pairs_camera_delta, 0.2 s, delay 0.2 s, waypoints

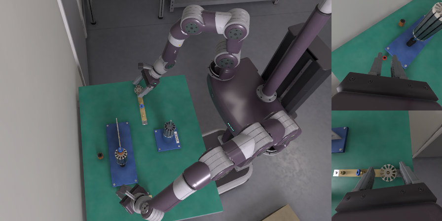R -138 -110 1432, -65 55 52, -35 -83 44, 70. L -173 325 1141, -58 -6 81, 66 -63 42, 27. Base. Camera 1225, 8 -50 -86

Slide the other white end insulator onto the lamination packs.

R: position x=+0 y=+0 z=+1 rotation rx=+0.0 ry=-0.3 rz=-0.3 grip=-40 | L: position x=+1 y=+0 z=+0 | base forward=+0 left=+0 turn_left=+0.0
